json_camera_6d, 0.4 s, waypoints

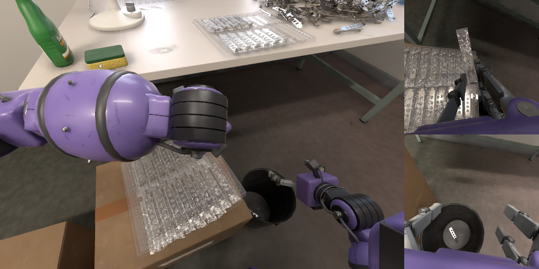R 321 138 609, -9 -14 99, 99 -9 8, 128. L -1 0 453, 1 7 100, 74 -67 4, 24. Camera 983, 0 -62 -78
{"right": {"position": [0.321, 0.138, 0.609], "rotation": [-0.079, -0.985, -0.151, 0.992, -0.092, 0.081], "gripper": 0.128}, "left": {"position": [-0.001, 0.000, 0.453], "rotation": [-0.676, -0.734, 0.064, 0.737, -0.675, 0.041], "gripper": 0.024}}

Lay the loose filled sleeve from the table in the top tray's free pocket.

{"right": {"position": [0.321, 0.139, 0.609], "rotation": [-0.079, -0.985, -0.152, 0.992, -0.092, 0.082], "gripper": 0.128}, "left": {"position": [0.011, 0.020, 0.512], "rotation": [-0.566, -0.774, 0.284, 0.825, -0.531, 0.194], "gripper": 0.022}}
